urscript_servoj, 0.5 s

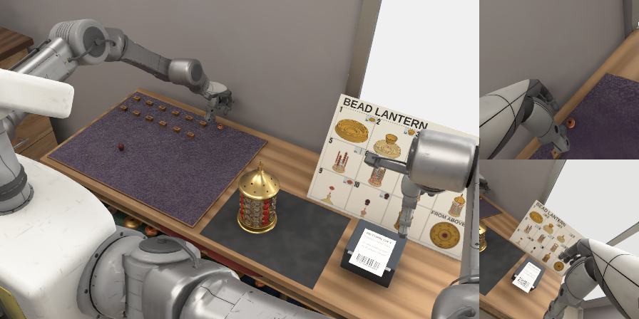R joints 62 121 -61 109 -71 51 -172, 474 -500 322, -1 0 -100, 100 0 -1, 104, tips 9 -10 133, 25 112 135, 6 113 135, -11 113 131. L joints 98 29 -147 55 -5 12 158, 843 141 48, 0 0 -100, -96 27 0, 20, tips 16 -25 122, 17 -76 123, 7 -47 81, -11 -43 71. Torso joints 679. Base. Camera -176 -509 939, 65 37 -67, 50 -86 2
servoj([1.0817, 2.1186, -1.0598, 1.8982, -1.2348, 0.8941, -3.0061]) # right
rq_move(0) # right
set_thumb([0.009, -0.010, 0.133]) # right
set_index([0.025, 0.112, 0.135]) # right
set_middle([0.006, 0.113, 0.135]) # right
set_ring([-0.011, 0.113, 0.131]) # right
servoj([1.7116, 0.5061, -2.5739, 0.9580, -0.0894, 0.2147, 2.7610]) # left
rq_move(206) # left
set_thumb([0.016, -0.025, 0.122]) # left
set_index([0.017, -0.076, 0.123]) # left
set_middle([0.007, -0.047, 0.081]) # left
set_ring([-0.011, -0.043, 0.071]) # left
set_torso([0.679])
set_base([0.000, 0.000, 0.0000])

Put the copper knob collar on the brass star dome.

set_middle([0.007, 0.113, 0.135]) # right
servoj([1.6624, 0.4788, -2.5714, 0.9359, -0.0803, 0.1811, 2.7556]) # left
set_thumb([0.015, -0.025, 0.122]) # left
set_ring([-0.011, -0.043, 0.072]) # left
set_base([0.000, 0.000, -0.0004])
